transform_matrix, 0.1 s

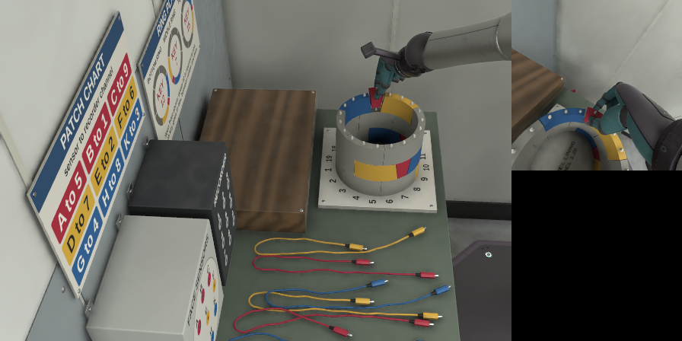R 452 -107 99, 26 -3 -96, 8 -100 5, 3, tips 16 35 124, 16 60 125, 7 45 63, -10 42 56, -22 42 51. Base. Camera 522 1101 1064, 13 -69 -71, -99 -12 -7
matrix: 0.962 0.079 0.262 0.452 0.089 -0.996 -0.029 -0.107 0.258 0.051 -0.965 0.099; gripper: 0.003; thumb: 0.016 0.035 0.124; index: 0.016 0.060 0.125; middle: 0.007 0.045 0.063; ring: -0.010 0.042 0.056; little: -0.022 0.042 0.051
base: 0.000 0.000 0.000

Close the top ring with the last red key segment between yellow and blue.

matrix: 0.962 0.080 0.262 0.452 0.090 -0.996 -0.029 -0.107 0.258 0.051 -0.965 0.084; gripper: 0.000; thumb: 0.017 0.046 0.121; index: 0.017 0.049 0.122; middle: 0.007 0.045 0.064; ring: -0.010 0.043 0.056; little: -0.021 0.042 0.051
